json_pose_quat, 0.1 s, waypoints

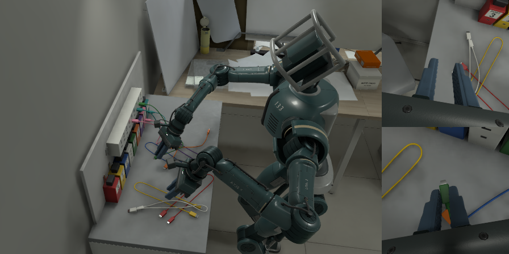R 577 74 80, 46 33 -82, 58 -82 0, 12. L 462 410 261, 57 0 -82, 1 -100 0, 22. Base. Camera 313 1136 1175, 9 -75 -65, -99 -13 2
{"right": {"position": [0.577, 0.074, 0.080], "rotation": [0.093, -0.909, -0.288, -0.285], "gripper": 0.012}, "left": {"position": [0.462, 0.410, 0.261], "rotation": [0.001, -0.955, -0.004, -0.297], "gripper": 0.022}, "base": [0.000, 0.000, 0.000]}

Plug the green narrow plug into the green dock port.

{"right": {"position": [0.586, 0.061, 0.080], "rotation": [0.079, -0.924, -0.242, -0.286], "gripper": 0.000}}
